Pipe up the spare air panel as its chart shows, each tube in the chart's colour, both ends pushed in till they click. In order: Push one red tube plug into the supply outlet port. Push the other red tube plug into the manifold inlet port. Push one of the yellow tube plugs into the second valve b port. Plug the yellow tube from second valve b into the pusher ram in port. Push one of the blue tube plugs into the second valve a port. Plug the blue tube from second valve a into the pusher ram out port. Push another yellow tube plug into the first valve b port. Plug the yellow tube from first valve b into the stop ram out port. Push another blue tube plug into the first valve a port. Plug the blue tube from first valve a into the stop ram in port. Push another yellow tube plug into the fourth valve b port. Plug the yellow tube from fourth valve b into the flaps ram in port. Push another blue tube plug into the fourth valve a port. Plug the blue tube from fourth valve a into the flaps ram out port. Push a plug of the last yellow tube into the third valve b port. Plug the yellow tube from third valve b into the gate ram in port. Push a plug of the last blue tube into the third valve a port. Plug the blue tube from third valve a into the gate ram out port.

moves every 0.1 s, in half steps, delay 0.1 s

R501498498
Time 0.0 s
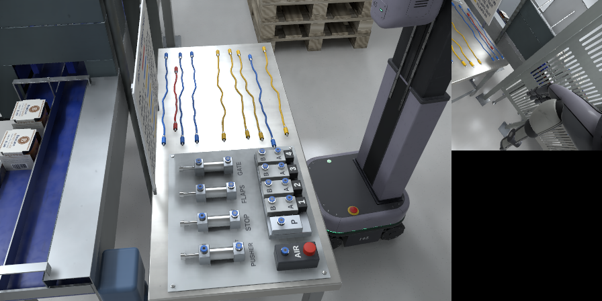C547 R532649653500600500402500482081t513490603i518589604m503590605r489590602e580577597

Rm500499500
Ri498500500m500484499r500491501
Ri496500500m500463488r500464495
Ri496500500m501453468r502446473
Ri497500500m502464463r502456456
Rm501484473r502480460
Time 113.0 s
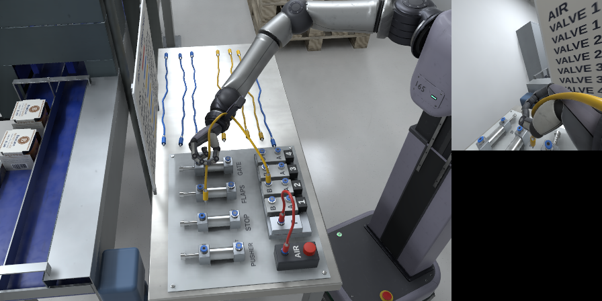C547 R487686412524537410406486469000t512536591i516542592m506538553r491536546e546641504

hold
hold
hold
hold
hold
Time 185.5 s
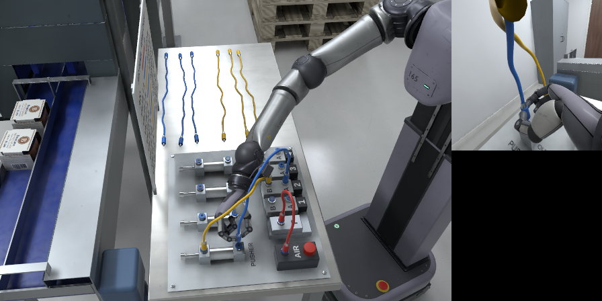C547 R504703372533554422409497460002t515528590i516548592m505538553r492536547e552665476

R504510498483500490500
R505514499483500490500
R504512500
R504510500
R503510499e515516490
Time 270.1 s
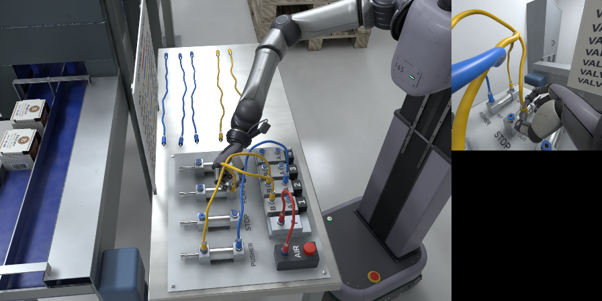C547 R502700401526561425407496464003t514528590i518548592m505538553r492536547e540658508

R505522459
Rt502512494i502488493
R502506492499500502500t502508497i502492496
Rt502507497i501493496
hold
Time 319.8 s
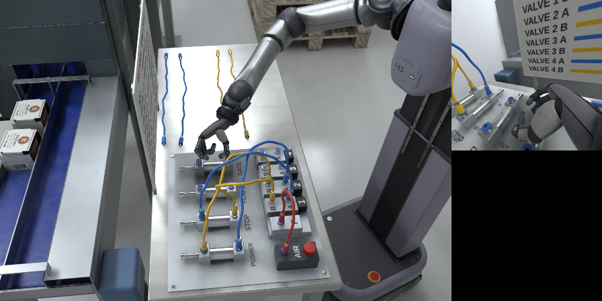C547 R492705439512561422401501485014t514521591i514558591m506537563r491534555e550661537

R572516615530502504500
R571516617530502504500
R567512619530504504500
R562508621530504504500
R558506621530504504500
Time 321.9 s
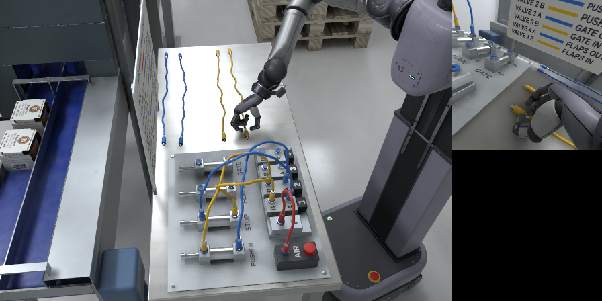C547 R513722476506587451401500488008t514525590i515554591m505537561r491534554e565651559

Rt500498501r500500501
R501504498
hold
hold
Rt500504500i500496500
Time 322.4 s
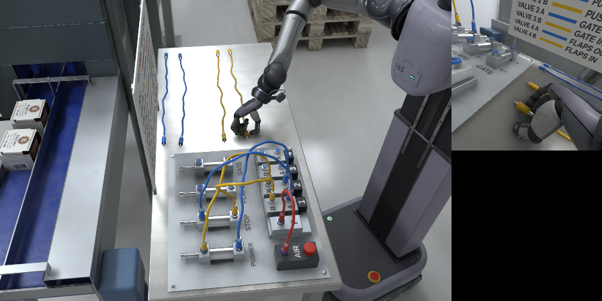C547 R513724475506587451401500488010t515524590i515556591m505537562r492534555e565651559

hold
Rt500504500i501496500
Ri501496500
Ri501496500
Rt499500500i500496500
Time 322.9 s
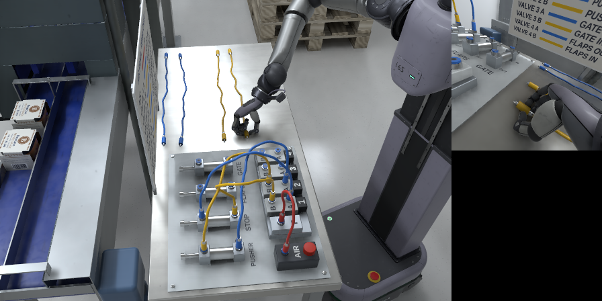C547 R513724475506587451401500488004t515527590i515551591m505537561r492534555e565651559

Rt500503498i500495498m499500500r500500499
Rt501509496i502490495m500500498r500500498
Rt502514493i503486492m500500497r500500497
hold
Rm500500497r500500498
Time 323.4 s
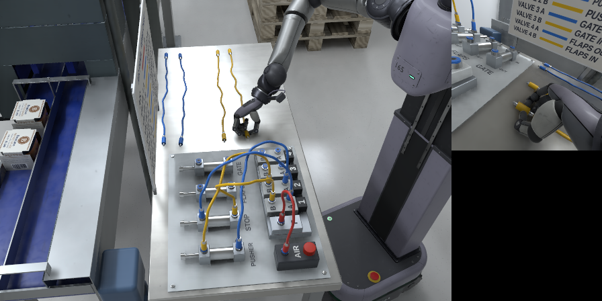C547 R513724475506587451401500488001t515528589i516548591m505537559r492534553e565651558

Rt501512495i502489494r500500498
Rt501514494i502488493m500500497r500500498
Rr500500498
Ri501487492m500500498r500500498
Rm500500498r500501498
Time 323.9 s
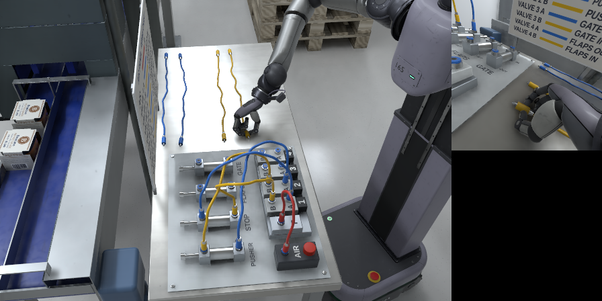C547 R513724475506587451401500488001t515529590i518548591m505537555r492534550e565651559

hold
hold
R501484498501500503500t502514493m500501499r500501499
R501468498505500507500
R502460497513500517500t502512494i502488493m500501499r500501499
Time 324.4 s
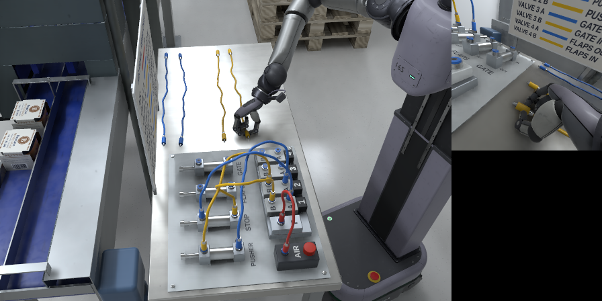C547 R513723475506587451401500488001t514529590i516548591m505537553r492535548e565651559

R504460493521500528500t501508497i501492496r500501499
R506466490527500534500t501506498i501494497r500501499
R505470487529498538500
R508474482529496538500i501493496
R507476479530494540500
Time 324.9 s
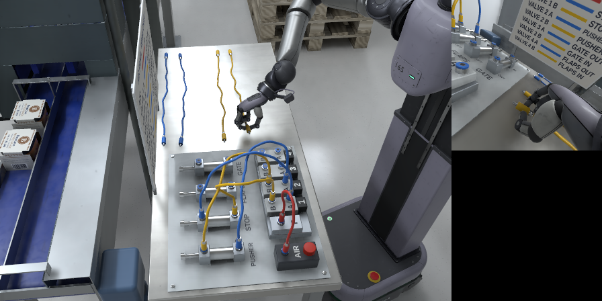C547 R513716474488593465403482486002t515528590i516549592m505538553r492536547e565651558

R509478475530492540500e494532483
R510480474528492539500e495536481
R510482474529490538500e495536481
R509482475529490538500
R509482475530488536500
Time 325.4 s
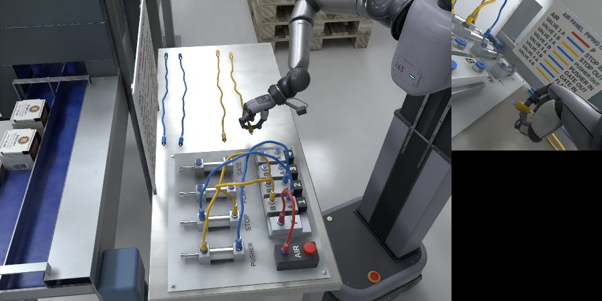C547 R514712470464592482412460475002t515528590i516549592m505538553r492536547e563658555

R509482475530486536500
R509484475530484536500
R510484474530482536500
R509484475528480535500
R508484474529478533500
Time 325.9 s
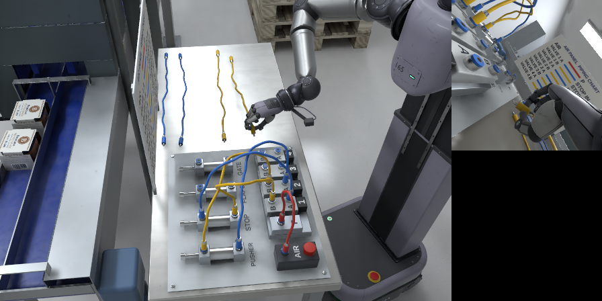C547 R515709466443582495427447457002t515528590i516549592m505538553r492536547e561662551

R508486477530478531500
R508486477530476531500e500510493
R508484477529476530500
R508484477530474529500
R507484479530474529500
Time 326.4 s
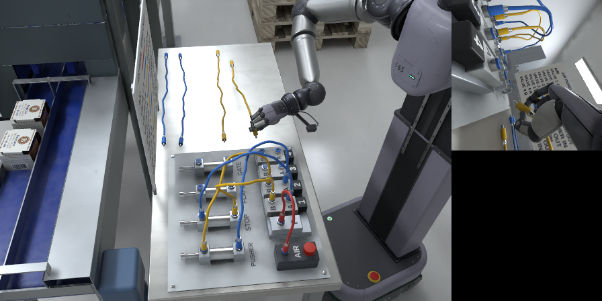C547 R516705462427568500448444435002t515528590i516549592m505538553r492536547e561663549

R506484478531472527500
R506486478531470527500
R507486479530470524500
R507484479530470524500
R507484479529468521500
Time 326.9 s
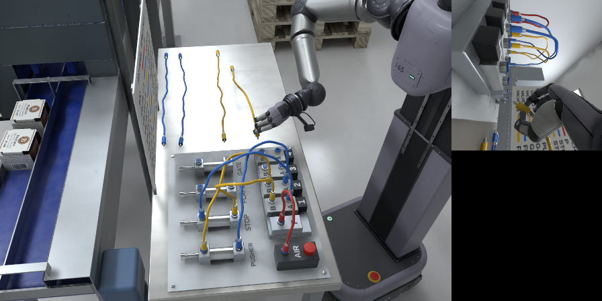C547 R517702458416554497473452417002t515528590i516549592m505538553r492536547e560661550

R507484479530468520500
R506484481531468518500
R506482478534470517500
R505480475536474514500e494482503
R505478471540482511500
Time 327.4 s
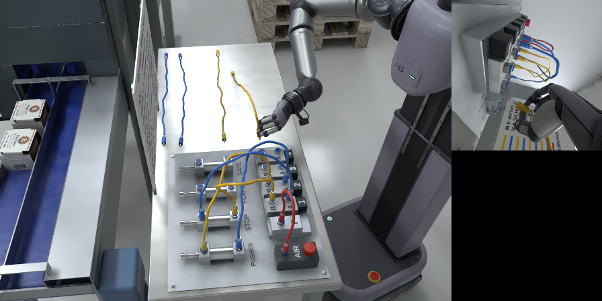C547 R518698454410543489498470405003t515528590i516548592m505538553r492536547e558657551

R507480467543490509500
R510488462543494506500
R511500460539498504500
R509518468527500502500e466504455
R505532480515500502500e475504463
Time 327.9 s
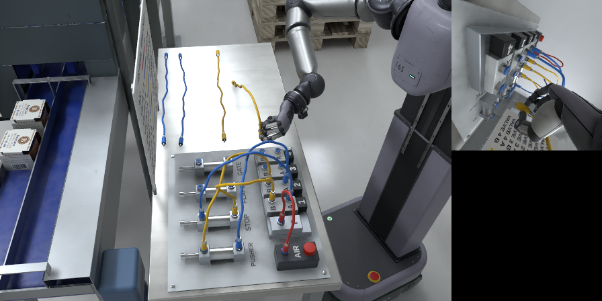C547 R519696447409541494505497400003t515528591i516548592m505538553r492536547e553657544

R503530490e484500479
Rt499508496e494500490
Rt499509495i501491495
Rt499507497i500493497
R501500498i501493497
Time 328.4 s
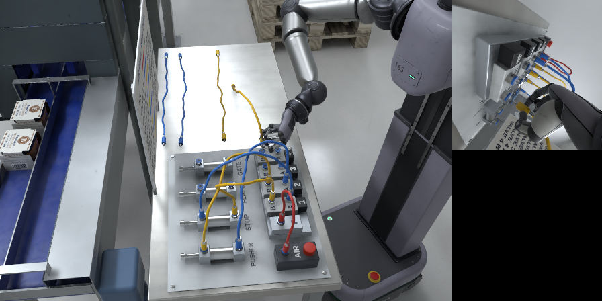C547 R520700446409540496505501400002t514528590i515548592m505538553r492536547e551657541

hold
hold
hold
R499498497
hold
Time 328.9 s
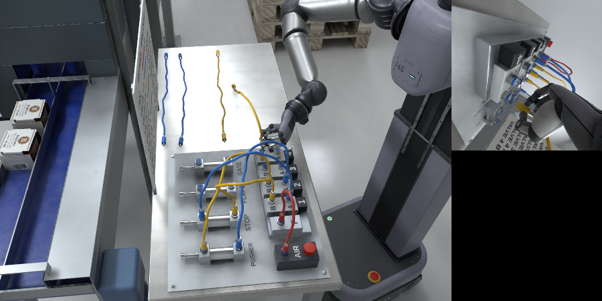C547 R520700446409540496505501400002t514528590i516549592m505538553r492536547e551657541

hold
hold
hold
hold
hold
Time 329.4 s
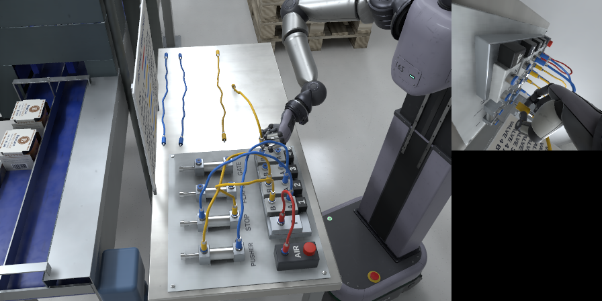C547 R519700445409540496505501400002t514528590i516549592m505538553r492536547e551657541

hold
hold
hold
hold
hold
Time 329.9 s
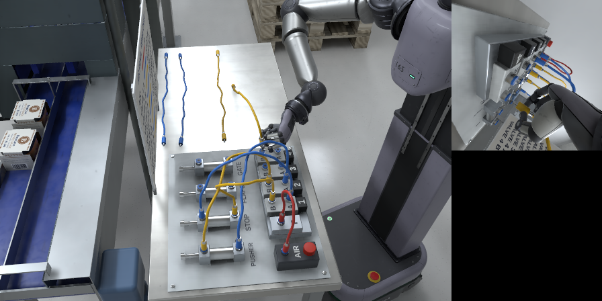C547 R519700445409540496505501400002t514528590i516549592m505538553r492536547e551657541

hold
hold
hold
R504504500500500504500
R506508501498500508500
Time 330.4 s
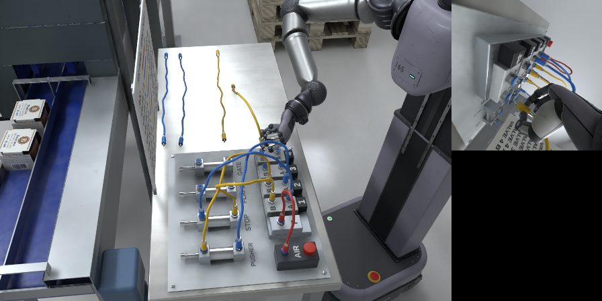C547 R519700445409540496505501400002t514528590i516549592m505538553r492536547e551657541

R506510501
R504510500
R504510498
R502510497
R501510498
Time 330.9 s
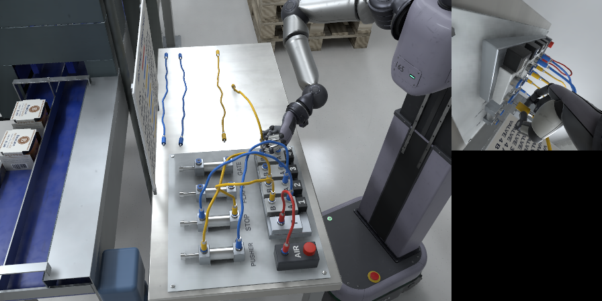C547 R520702446407537496505500400002t514528590i516549592m505538553r492536547e551659540

R500512500
R501512503
R501516503t501507497i501492495
Rt502508496i502490494
R501512503t502510495i502489493
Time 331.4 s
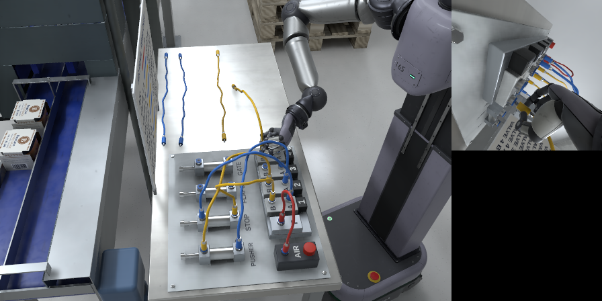C547 R520704446407537495505500400002t513529590i515549592m505538553r492536547e552659540

Rt502511495i502488493
Rt502512494i501487492
Rt502514493i501486491
hold
hold
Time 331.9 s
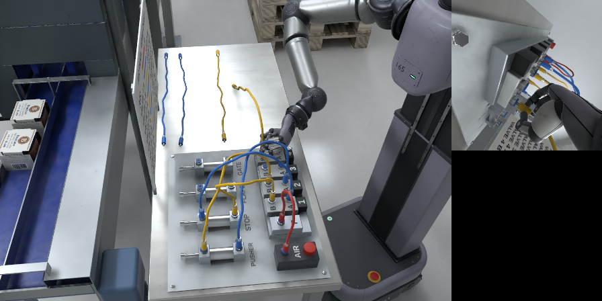C547 R520705446407537495505499400002t513529590i515548591m505538553r492536547e552659540

hold
R500502500t501507497i501492496
R501500498500500500500t501500500i500499500
Rt500498500i500501500
R501498498t500497500i500502500
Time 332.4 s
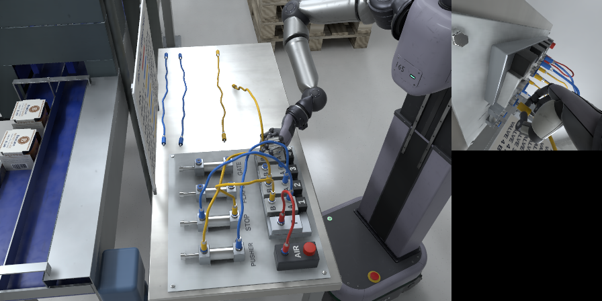C547 R520705446407537495505499400004t513527590i515550592m505538553r492536547e552659540

R503492499t500496501i500503499
R503486499t500497501
R503478499502500501500t500499500
R503478499i500502500m500499504r500499503
R501482498t501500500m500500505r500498505
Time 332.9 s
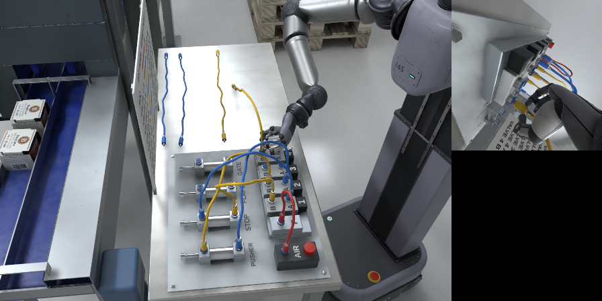C547 R520702446407537495505500400008t513524590i515553591m505538553r492536547e551658541

Rt501500500m500500505r500498506
Rm500500505r500499505
Rm500499504r500499504
Rm500499504
hold
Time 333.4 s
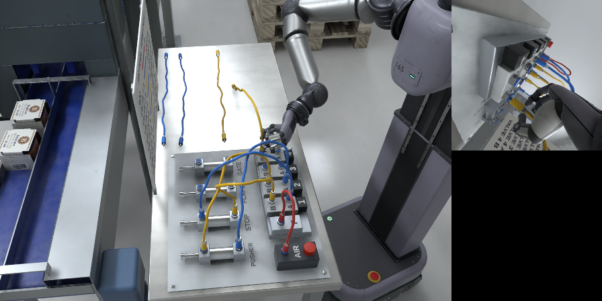C547 R520701446407537495505500400008t514524590i515554591m505537562r492533555e551658541

Rt500505500i500496500
R500500500
Ri500496500
Ri500496500
Ri500496500
Rt500497500i500496500
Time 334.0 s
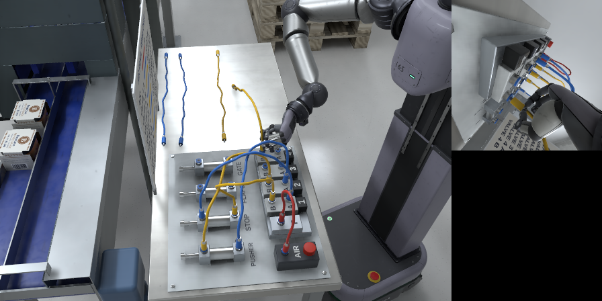C547 R520701446407537495505500400001t514529590i515549591m505536562r492533555e551657541

Rt501499499i500499499
Rt501503498i501497498m500500498r500501499
R502498497m500500497r500500497
R503498495
R504500493t500503499i500497499m500500497r500500498
